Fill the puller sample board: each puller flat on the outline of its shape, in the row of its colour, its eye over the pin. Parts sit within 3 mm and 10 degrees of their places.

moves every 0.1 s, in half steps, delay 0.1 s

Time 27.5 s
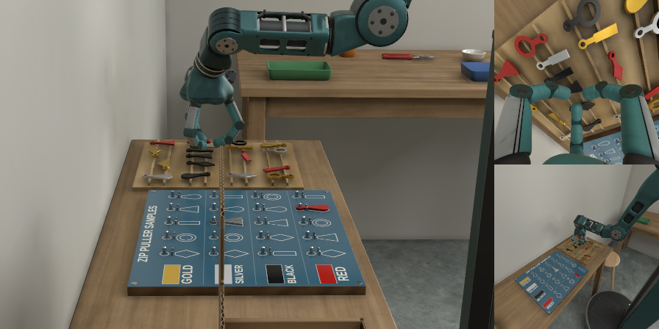C519 R481618612500600500554500416021t500481636i516509637m484510636e556553600

hold
hold
hold
R498508501
R496514502498502501500
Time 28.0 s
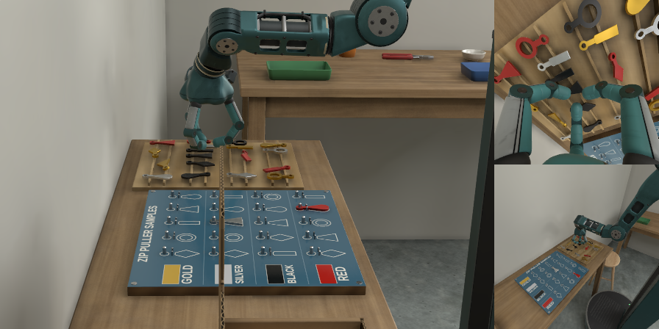C519 R481619612500600500554500416021t500481636i516509637m484510636e556553600

R498518501
R500518500
R500516500
R498510501
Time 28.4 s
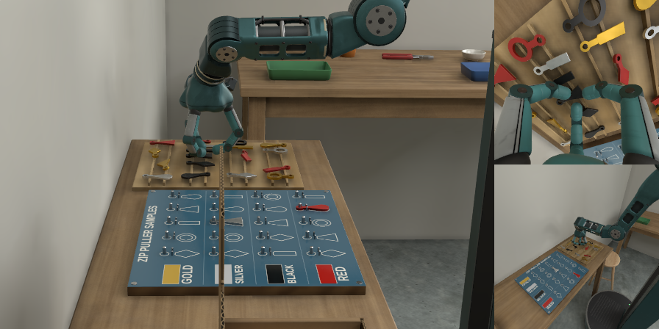C519 R481622613500600500553500415021t500481636i516509637m484510636e555553600

hold
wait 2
Rt500505500i496497500m504498500
hold
Rt500505500i496497500m504498500
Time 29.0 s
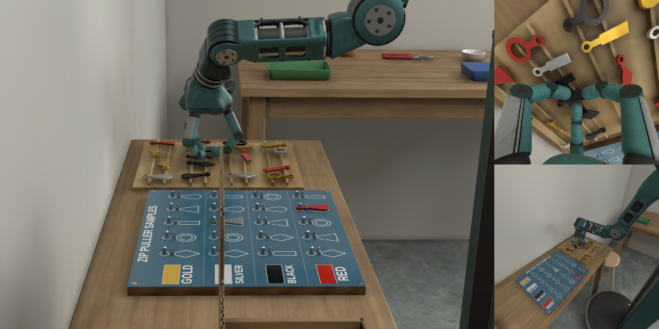C519 R481623613500600500553500415017t500484636i514508637m485509636e555553600

Rt500499500i499499500m501500500
Rt500501498i497498497m503498497
hold
R499496498t500503499i497498498m503498498
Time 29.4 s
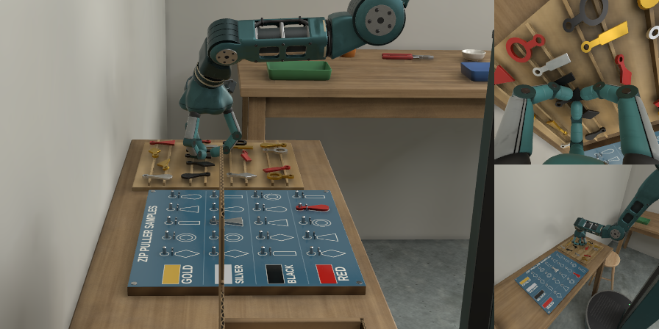C519 R481623613500600500553500415015t500484636i513508637m486508637e555553600

R500488500t500503499
R504480489
R514472472
R521472449501500497500
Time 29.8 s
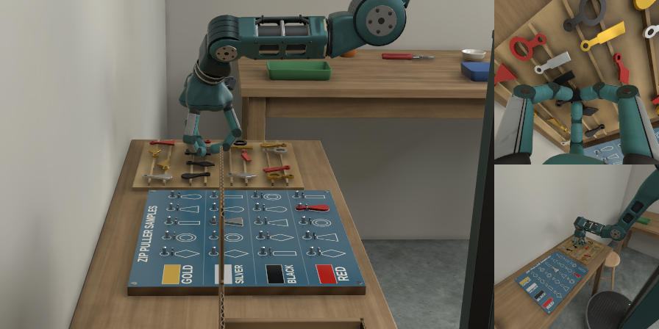C519 R481620611499600500553500415015t500484637i513508637m486508637e557554600

R528478433
R533486420501500497500
R539492409501500497500
R542496401500500496500
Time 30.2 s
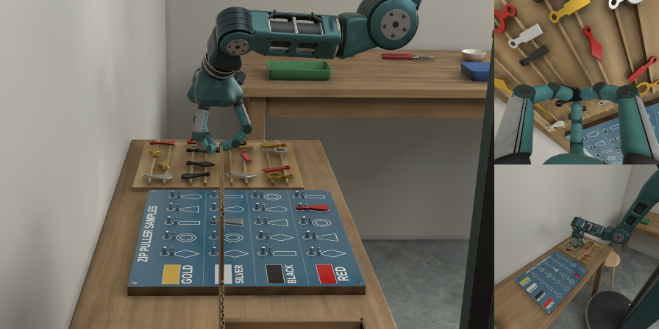C519 R488615596501600501553500415015t500484637i513508637m486508637e561555596

R543496394
R544498391498500496500
R544498391498500496500
R544498391498500496500
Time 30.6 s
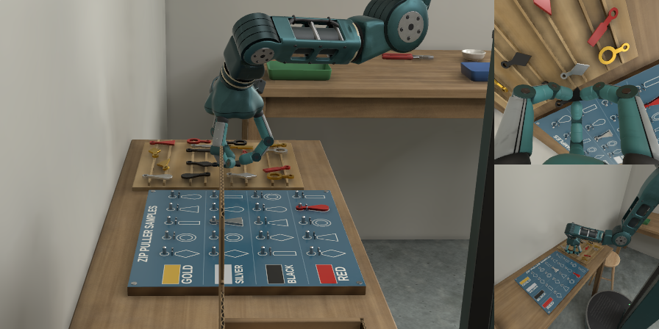C519 R497615573503600501553500415015t500484637i513508637m486508637e562554589

R545500393498500496500
R540500397498500496500
R539502404498500495500
R535504415498500495500
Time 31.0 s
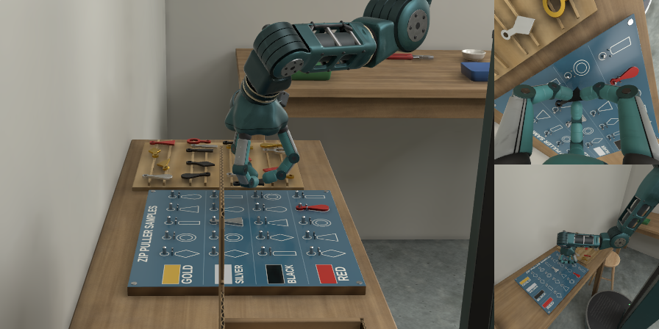C519 R507615550505600501553498415015t500484637i513508637m486508637e560552580

R530510428
R522512445500500496500
R515514465499500494500
R507512482
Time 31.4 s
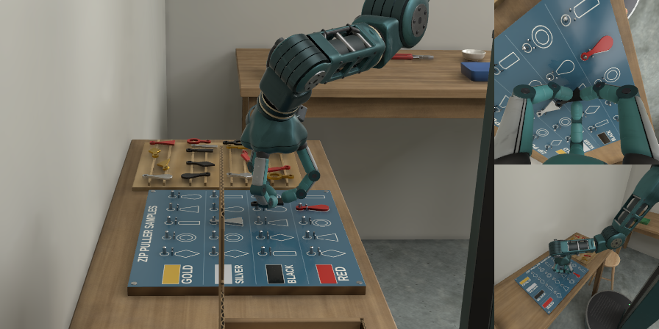C519 R513617536508600501553497415015t500484637i513508637m486508637e558548571

R502506495
hold
hold
hold
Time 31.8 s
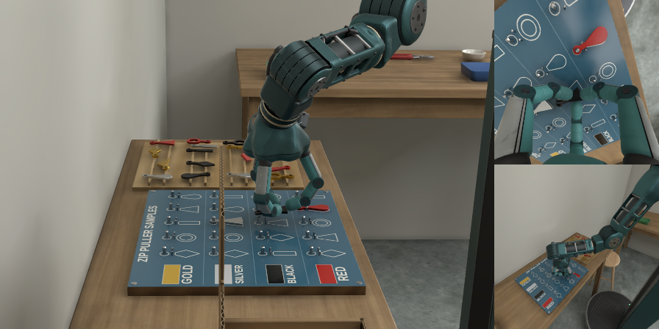C519 R513618535509600501553496415015t500484637i513508637m486508637e557548571

Rt500503498i498499499m503497498
hold
hold
R500502500
R501506502
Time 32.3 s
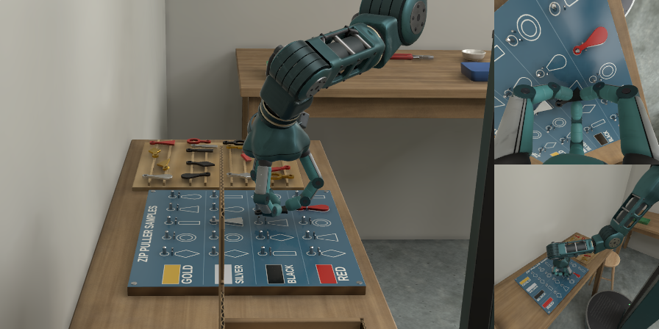C519 R513618535509600500553496415015t500484637i513508637m486508637e557548571

R500512500
R500516500m503497498
R500512500m503497498
R500510500m503497498
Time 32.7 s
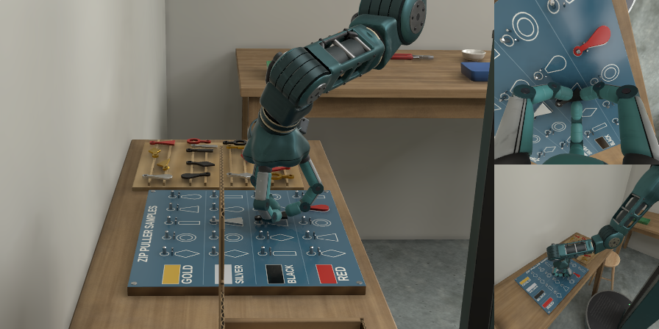C519 R513621535509600500553496415015t500484637i513508637m486508637e557548570

Rm503497498
Rm503497498
Rm503497498
Rm503497498
Rt500502498i499499499m502497498
Rt500501500i499500500m501499500
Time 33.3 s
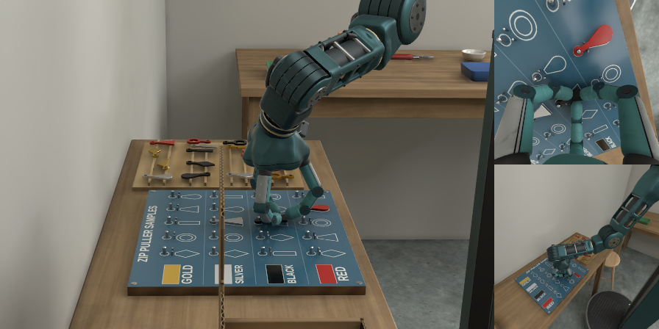C519 R513622535509600500553496415015t500484637i513508637m486508637e557547570

Rt500499500i501500500m499500500
Rt500498500i501501500m499501500
Rt500497500i502501500m498501500
Ri503502500m498501500
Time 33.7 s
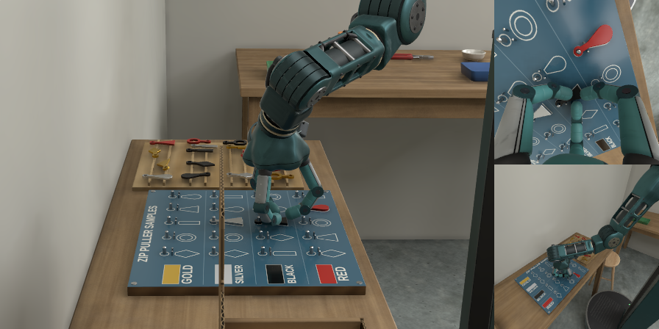C519 R513622535509600500553496415017t500483637i514508637m485509637e557547570

hold
hold
R500498500
R500492500
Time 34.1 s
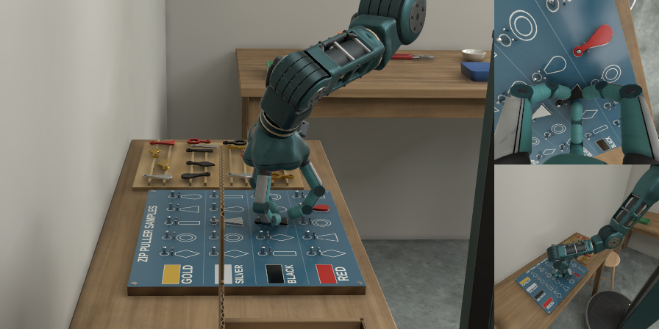C519 R513622535509600500553496415021t500481637i516509637m483510637e557547570

R500484504
R493476518501500502500
R482472534500500504500
R471476552
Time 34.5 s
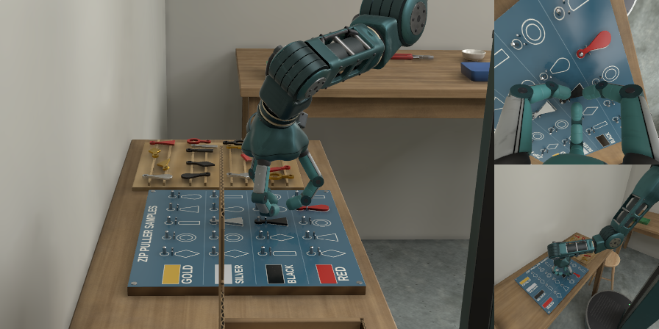C519 R512617538507600500553496415022t500481637i516510637m483510637e558549574

R464484568499500503500
R458492579500500504500
R453496588
R450498596502502504500
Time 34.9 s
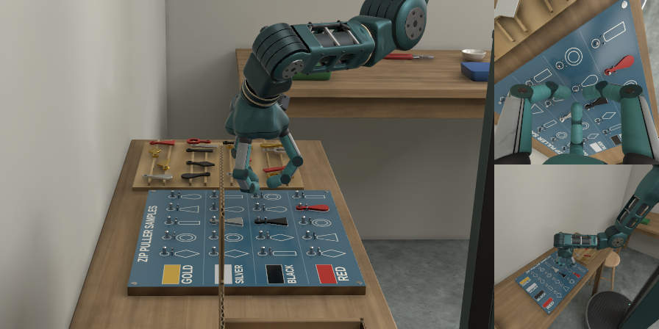C519 R503615555505600500553497415022t500481637i516510637m483510637e559552583

R448498599
R444500606500500504500
R441502609500500504500
R440502612
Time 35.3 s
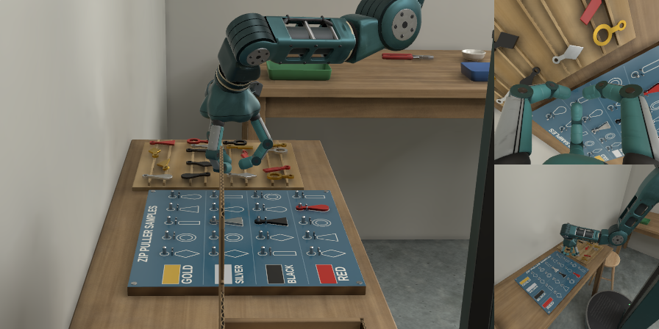C519 R491615577503600499553498415022t500481637i516510637m483510637e558553591

R441500613502502504500
R440502612
R443502608502500504500
R443502604502500504500
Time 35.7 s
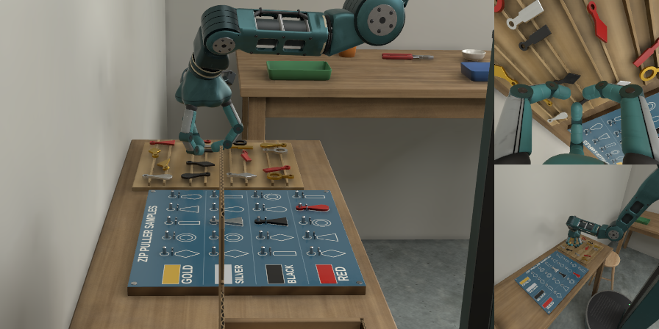C519 R478615602502600499552499415022t500481637i516510637m483510637e551552597

R446502600
R450502590
R454504584502500504500
R461508572
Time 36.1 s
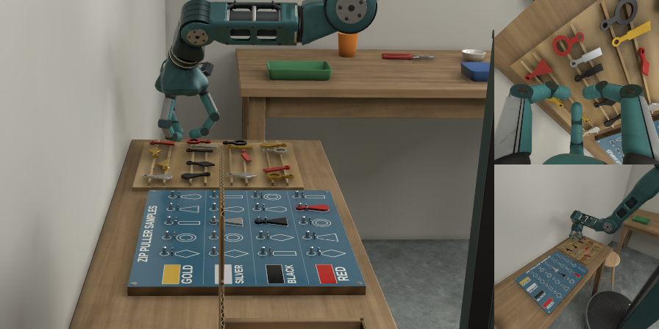C519 R467616622501600500552500415022t500481637i516510637m483510637e541547604

R468510558
R478508540
R487506525
R495504509
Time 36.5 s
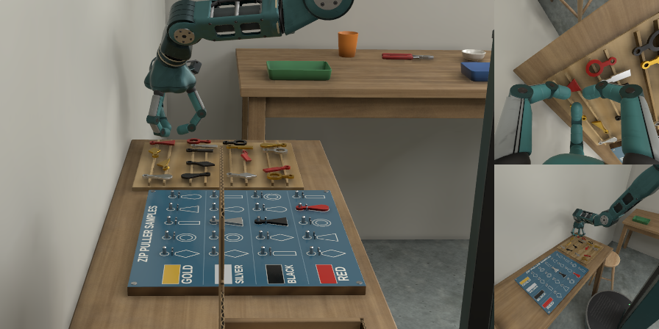C519 R462618632500600500552500415022t500481637i516510637m483510637e534543608

R499502503500502500500
R500500500
hold
hold
hold
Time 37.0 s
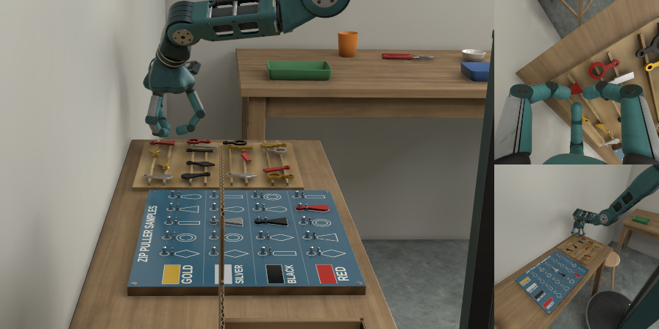C519 R462618632500600500551500414022t500481637i516510637m483510637e534543608

R497506499
R497514499
R498520501
R500520500
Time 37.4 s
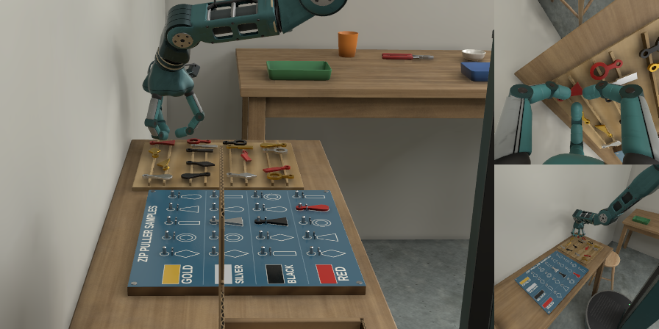C519 R461621632500600500551500414022t500481637i516510637m483510637e532542608

R500514500
R500510500
hold
hold
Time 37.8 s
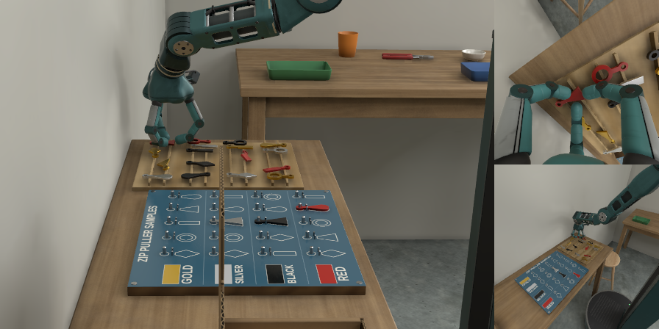C519 R461623632500600500551500414022t500481637i516510637m483510637e531541608

hold
Rt500506500i495497500m505497500
hold
Rt500506499m505497499
Rt500501498i498499498m502499498
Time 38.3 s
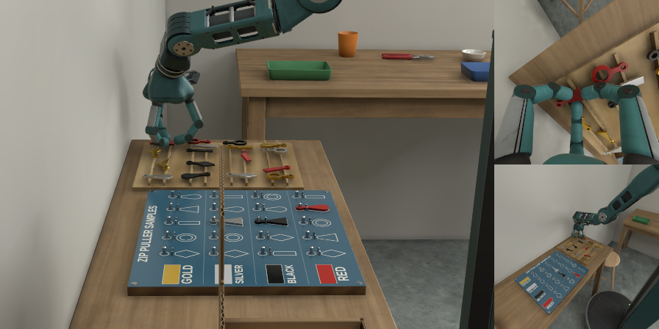C519 R461623632500600500551500414015t500485638i514508637m486508638e531541608

Rt500502497i497498497m504498496
hold
R500496500
R500488500m504498498
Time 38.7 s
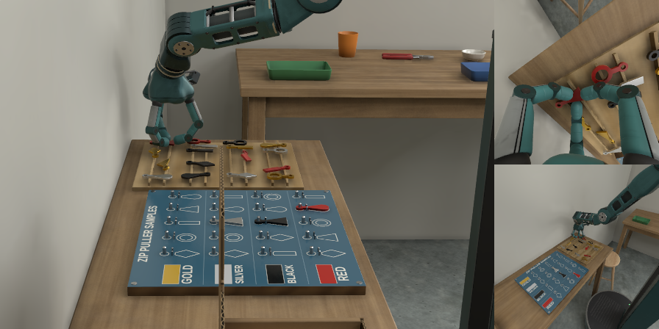C519 R461623632500600500551500414015t500485637i514508637m486508637e532541608

R505480491
R514472477
R527472457
R537476440501498502500
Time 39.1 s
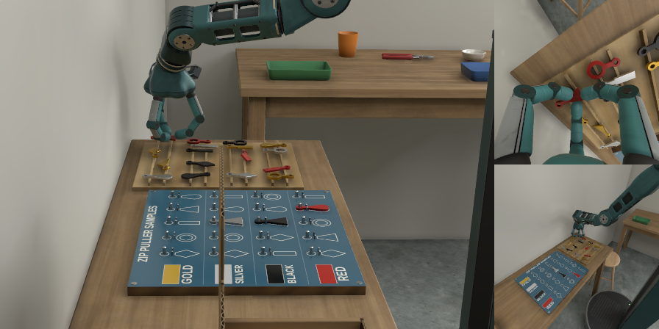C519 R463618629500600500551500414015t500485637i514508637m486508637e538545606

R548486426
R553492416
R558496407
R561498401
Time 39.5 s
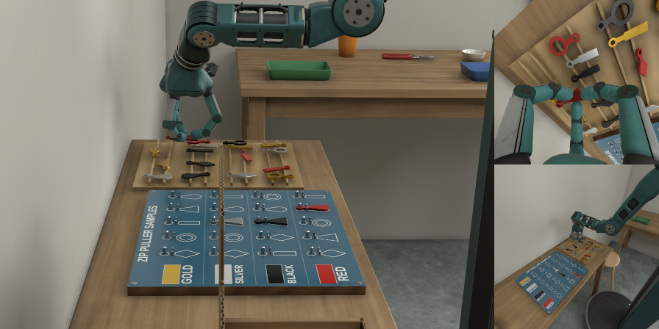C519 R474615612499600501552501415015t500485637i514508637m486508637e551552599

R566500397
R570500391
R571500388
R569502384
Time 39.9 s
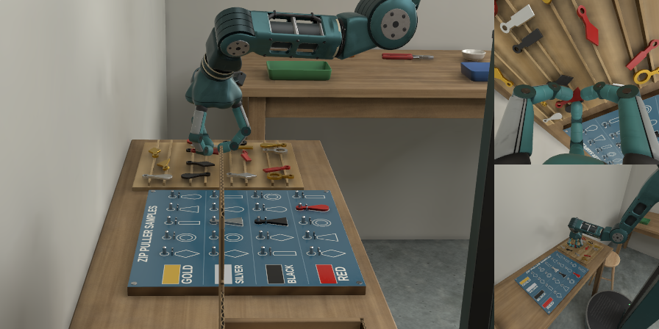C519 R489615589499600501552502415015t500485637i514508637m486508637e562555594

R570502386
R570502386499498498500
R570500386
R569500384
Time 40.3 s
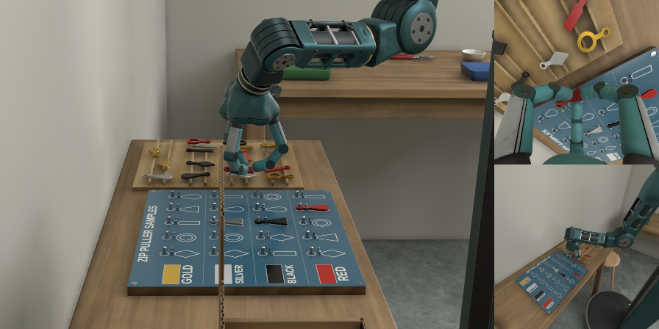C519 R504615565498600501553502415015t500485637i514508637m486508637e566555589

R568502387
R566502392
R561502399497498497500
R554504409
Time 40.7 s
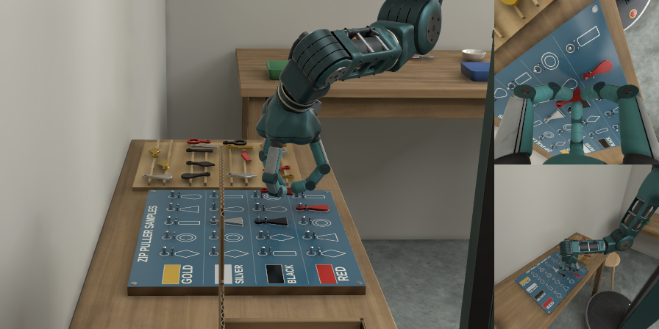C519 R519615541498600501553502415015t500485637i514508637m486508637e566553579

R548506420
R542510431
R529510448
R519510468
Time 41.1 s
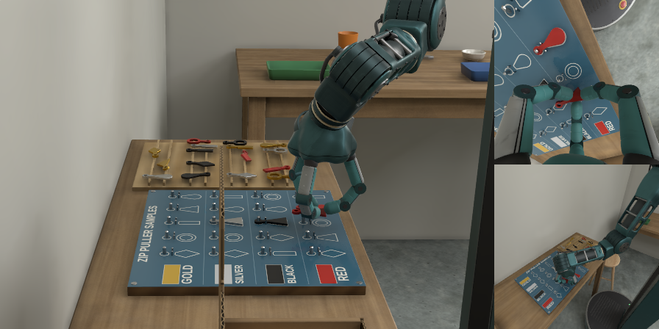C519 R529617525499600500554501416015t500485637i514508637m486508637e566549568

R511506484t500502499m504497497
hold
hold
R500500500
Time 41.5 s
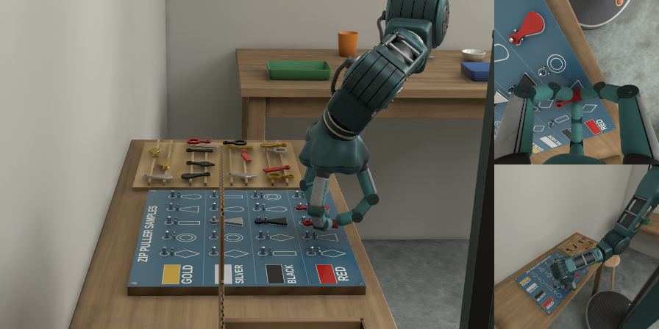C519 R531618522499600500554500416015t500484637i514508637m486508637e566548567

hold
hold
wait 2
R500506500
R500514500
